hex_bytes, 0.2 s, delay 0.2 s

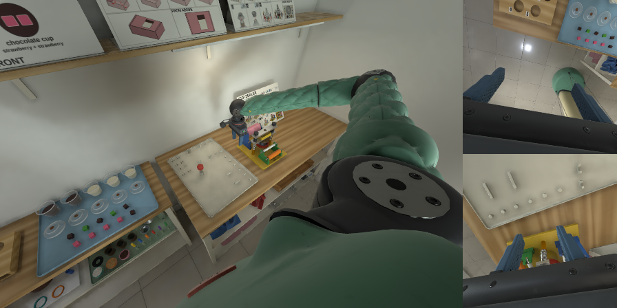R 37 635 697, 0 100 0, -55 0 84, 54. L -847 237 -19, 0 100 0, 79 0 61, 110. Base. Head -38 47. Camera 830, 0 73 68, 100 0 0

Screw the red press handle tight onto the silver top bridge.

A3C8A58BF8107F26688287FC7FA801800800800000800800800800800
